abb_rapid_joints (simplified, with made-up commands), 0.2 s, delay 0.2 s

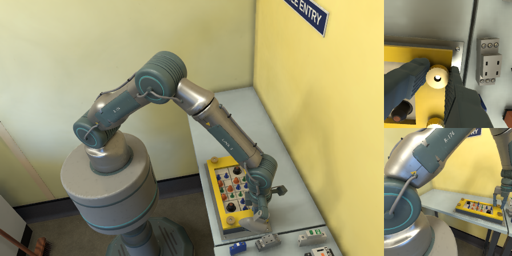R joints 52 45 94 0 40 159, 393 -470 60, 0 0 -100, -52 -86 0, 27. Torso joints 234. Base. Camera 40 -889 973, 27 69 -67, 89 -45 -11
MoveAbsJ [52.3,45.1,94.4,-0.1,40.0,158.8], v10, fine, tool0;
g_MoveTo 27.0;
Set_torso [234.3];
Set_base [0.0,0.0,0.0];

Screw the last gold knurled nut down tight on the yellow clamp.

MoveAbsJ [52.3,45.0,94.5,0.1,40.6,164.8], v10, fine, tool0;
g_MoveTo 0.3;
Set_base [0.2,0.1,0.0];
